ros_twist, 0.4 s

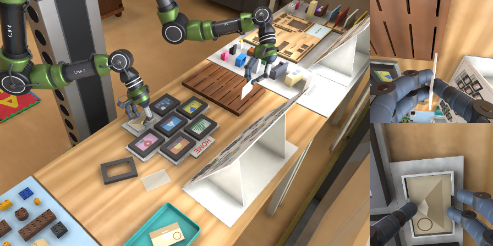R 314 -62 34, -2 0 -100, -100 4 2, 42, tips 0 -26 146, 12 39 147, -12 26 148. L 566 304 123, -3 -57 -82, 100 -5 0, 0, tips 0 8 144, 12 -5 146, -12 -5 146. Base. Camera 924 -625 839, -41 57 -71, 79 61 4

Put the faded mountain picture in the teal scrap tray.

right_twist: {linear: {x: 0.006, y: -0.005, z: 0.050}, angular: {x: 0.00, y: 0.00, z: 0.00}}
right_gripper: {position: 0.027}
right_thumb: {thumb_x: 0.000, thumb_y: 0.000, thumb_z: 0.000}
right_index: {index_x: 0.000, index_y: 0.000, index_z: 0.000}
right_middle: {middle_x: 0.000, middle_y: 0.000, middle_z: 0.000}
left_twist: {linear: {x: 0.000, y: 0.000, z: 0.000}, angular: {x: 0.00, y: 0.00, z: 0.00}}
left_gripper: {position: 0.000}
left_thumb: {thumb_x: 0.000, thumb_y: 0.000, thumb_z: 0.000}
left_index: {index_x: 0.000, index_y: 0.000, index_z: 0.000}
left_middle: {middle_x: 0.000, middle_y: 0.000, middle_z: 0.000}
cmd_vel: {linear: {x: 0.000, y: 0.000}, angular: {z: 0.000}}
